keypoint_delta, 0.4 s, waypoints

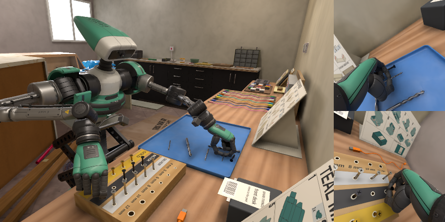R -156 377 420, 3 99 -11, 41 -11 -90, 0, tips 17 36 106, 19 52 108, 6 44 65, -10 42 58, -22 41 52. L 246 425 710, 12 99 -11, -92 16 35, 0, tips 18 -37 106, 19 -51 108, 6 -44 69, -10 -40 61, -21 -40 56. Base. Camera 426, 1 32 95, 100 -4 0

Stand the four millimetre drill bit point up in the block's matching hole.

R501500499497501505501500497t500497500i500503500m500500501r500500501l500500500 L502487500499501502499501502t500497499i500504498m500500497r500500497l500499498 B500499500
